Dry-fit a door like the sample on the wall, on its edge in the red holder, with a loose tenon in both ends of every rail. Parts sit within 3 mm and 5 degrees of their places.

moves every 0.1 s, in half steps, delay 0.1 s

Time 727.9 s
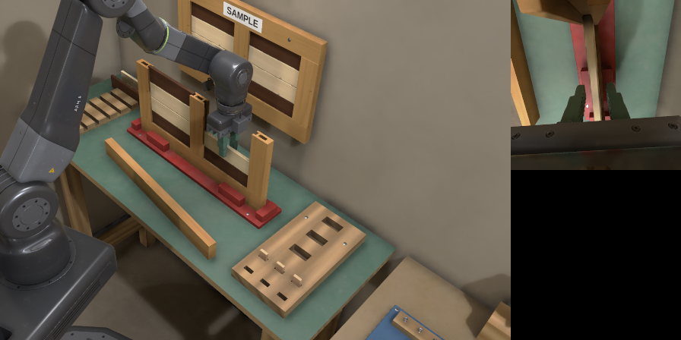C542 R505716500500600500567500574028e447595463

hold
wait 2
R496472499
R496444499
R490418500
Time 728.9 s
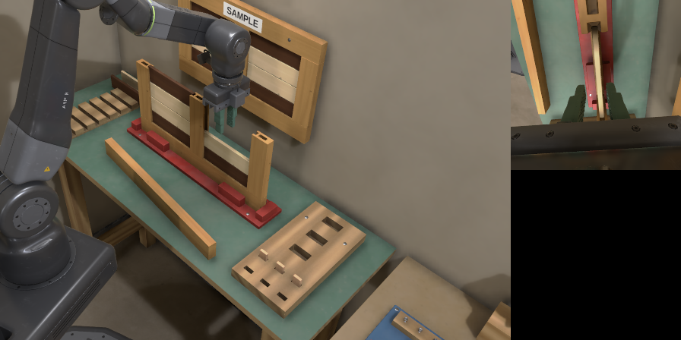C542 R501695501500600501567499574028e437588454

R415438524
R405458533
R400476538
R401490546
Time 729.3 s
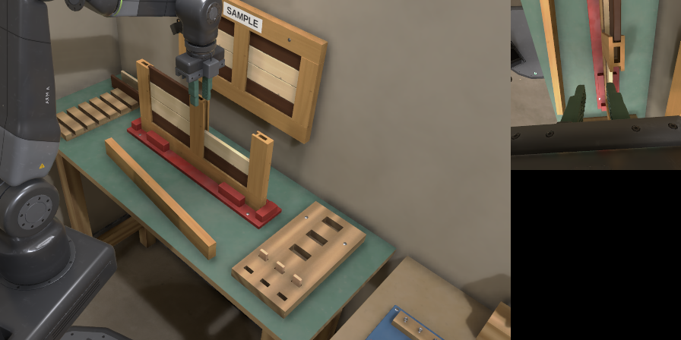C542 R484681506501600500567499574028e424582447

R404498553
R409502562500500502500
R414502567
R421502574
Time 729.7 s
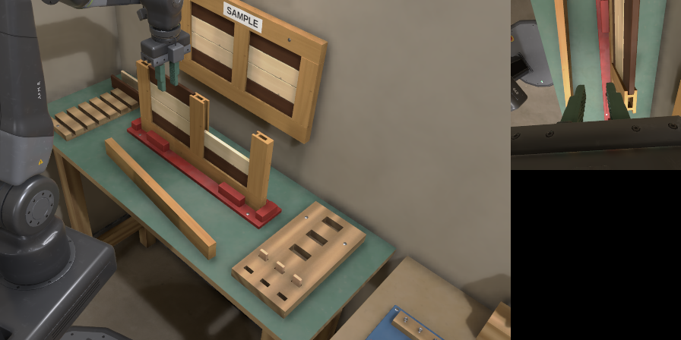C542 R461680519501600500567500574028e416582449

R426502581
R431500586
R437500589
R446502594
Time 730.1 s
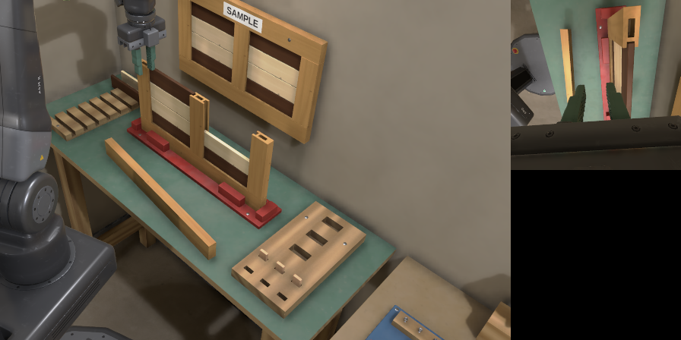C542 R446680537500600500568500574028e413585460

R451502597
R457500600
R463500601
R469504602
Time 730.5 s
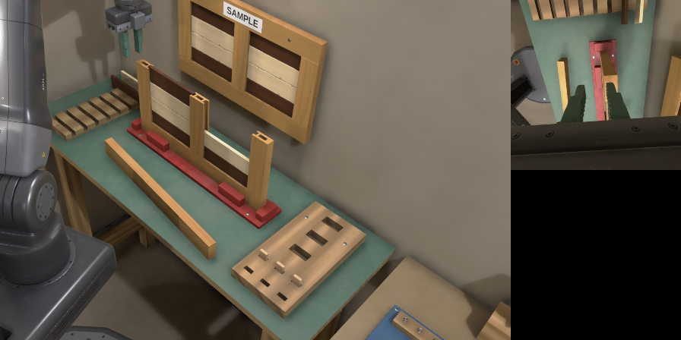C542 R436680558500600500568500574028e411593476

R473508603
R479520602
R482534598
R487550591
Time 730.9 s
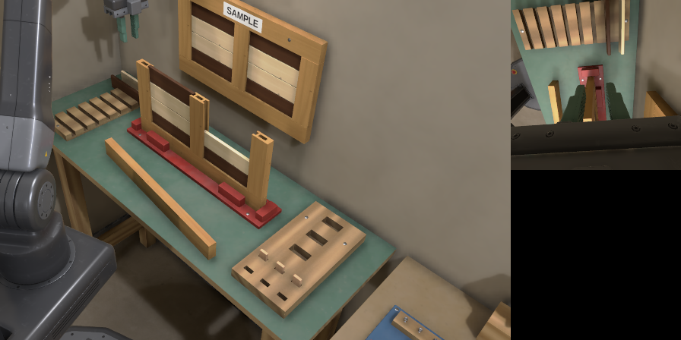C542 R430684581500600500567500574028e410608495

R493564582
R495578568
R497590556
R499598542
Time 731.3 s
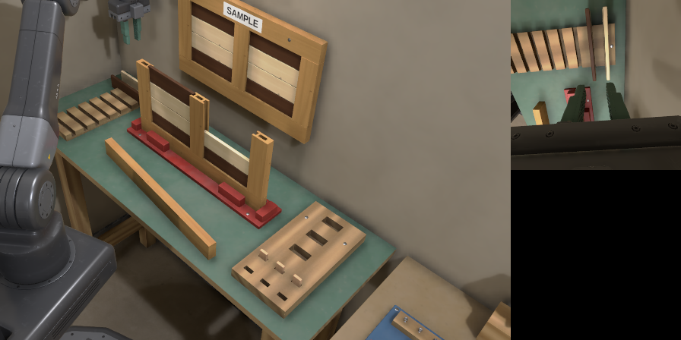C542 R429699598500600499567500574028e409626510

R499602530
R499602520
R500598512
R501580504
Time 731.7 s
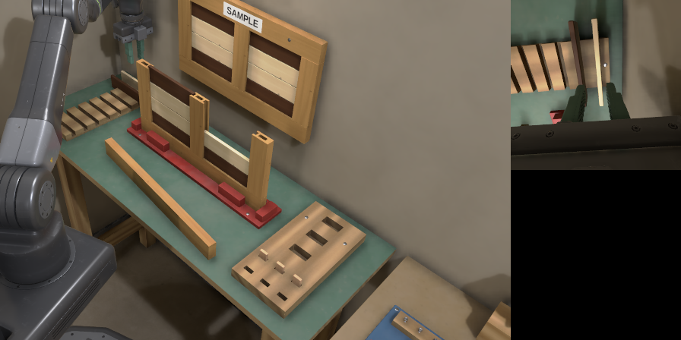C542 R428721605500600500567500574028e409639518

R502554500
R502526498
hold
hold
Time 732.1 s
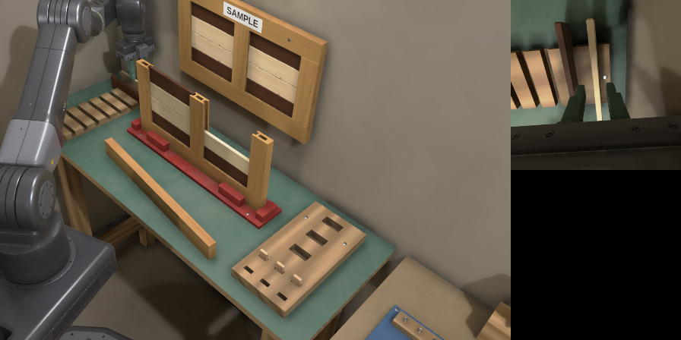C542 R428731605500600500567500574028e409642519

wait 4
R503498496
hold
hold
hold
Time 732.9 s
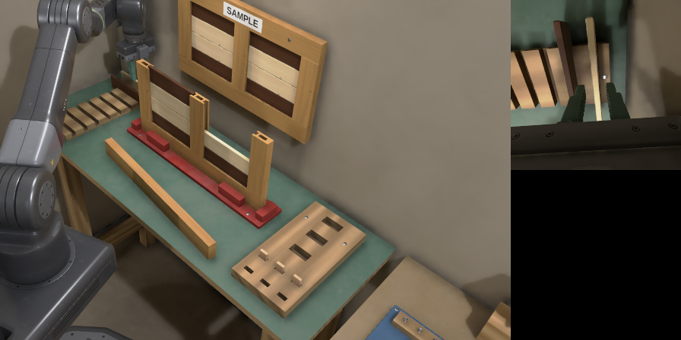C542 R429731605500600500567500574028e410642519

R500516498
R500532498
R500538498
R500530498500500500472
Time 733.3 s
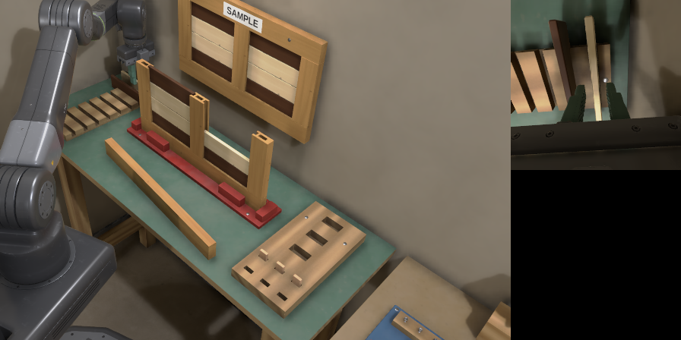C542 R429736605500600500567500574028e410644520

R501518496
R500506498
hold
hold
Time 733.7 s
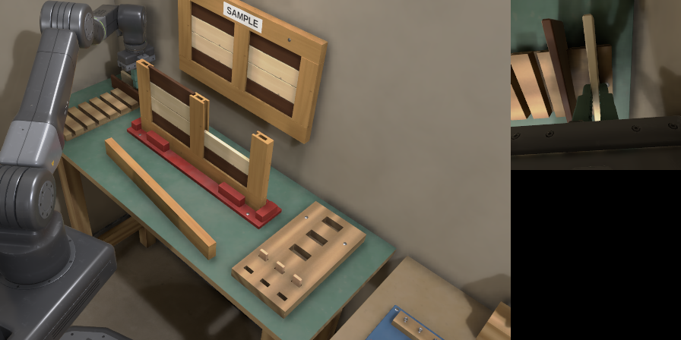C542 R429740605500600500567500574009e410647521

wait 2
R500482498
R501462496
R501438496
R501422494
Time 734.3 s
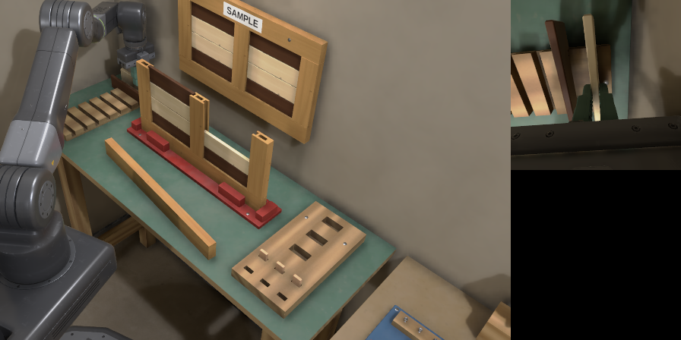C542 R429735605500600500567500574009e409643519

R501404494
R502394488
R501390482
R502392476
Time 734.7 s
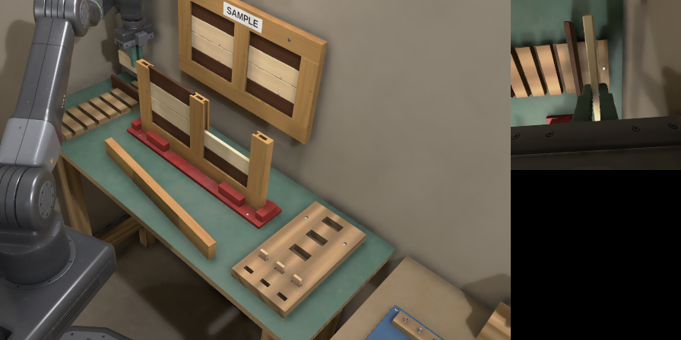C542 R429714604500600500567500574009e409632514

R503394470
R504396462
R504400450
R504406438
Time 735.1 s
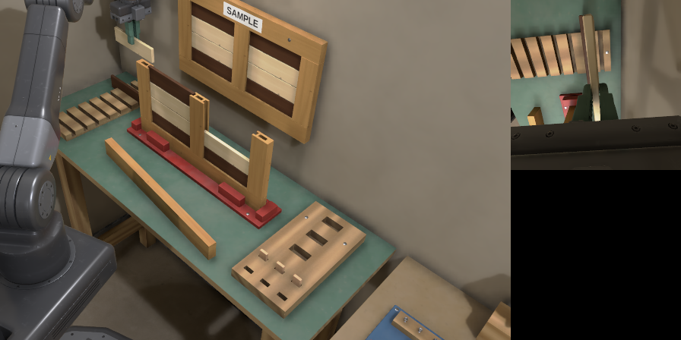C542 R429692597500600500568500574009e409619505

R508418426
R512430417
R516446405
R519462398
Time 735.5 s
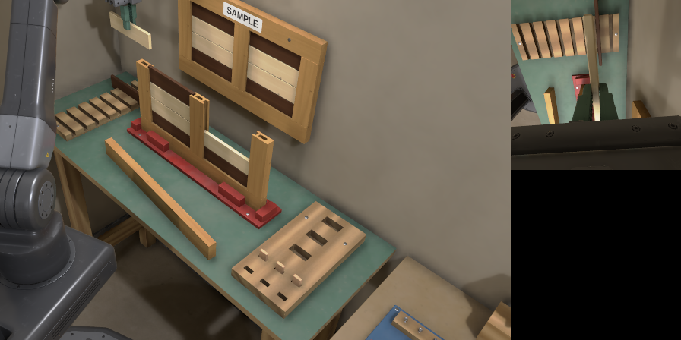C542 R431676581500600500567500574009e410602489

R524478394
R528490393
R534496394
R540498395
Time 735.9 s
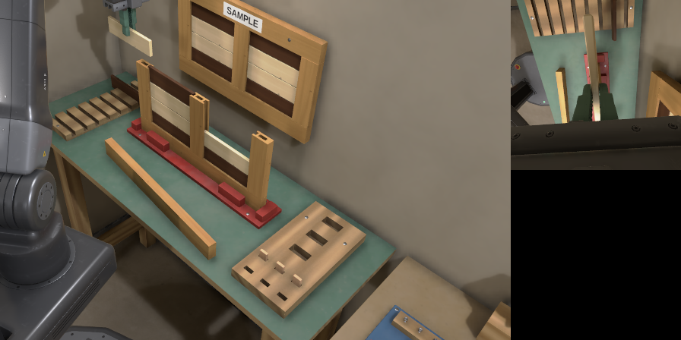C542 R436672559500600500567500574009e411590470

R543498398
R549498401
R556498406
R562498409
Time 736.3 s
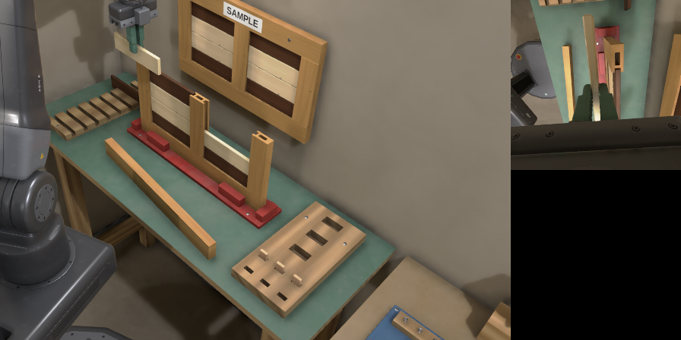C542 R446672538500600500567500574009e413583454

R569498414
R574498419
R581498426
R584498431
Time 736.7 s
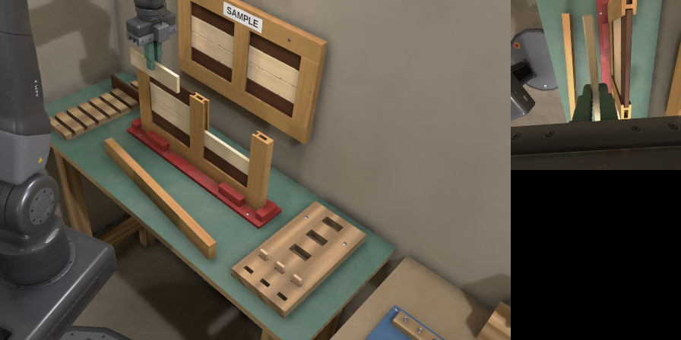C542 R461672520499600500567500574009e416581445

R589498438
R594500445
R599502454
R602504460
